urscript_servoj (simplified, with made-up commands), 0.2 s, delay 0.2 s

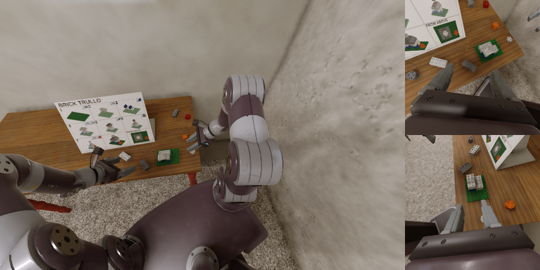R joints 30 -1 68 96 69 50 22, 358 -176 140, 29 66 -69, 92 -40 0, 40. L joints 14 12 39 115 93 40 20, 407 126 158, 35 -57 -74, -84 -54 1, 84. Torso joints 690. Base. Camera 2 -37 794, 48 -28 -83, -51 -86 0
right: servoj([0.5233, -0.0193, 1.1817, 1.6815, 1.2001, 0.8773, 0.3831])
right: rq_move(146)
left: servoj([0.2364, 0.2147, 0.6861, 2.0119, 1.6309, 0.6917, 0.3575])
left: rq_move(27)
set_torso([0.690])
set_base([0.000, 0.000, 0.0000])

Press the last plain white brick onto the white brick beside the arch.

right: servoj([0.5232, -0.0198, 1.1780, 1.6834, 1.1957, 0.8763, 0.3879])
left: servoj([0.2089, 0.5921, 0.4871, 1.6903, 1.3454, 0.6067, 0.6541])
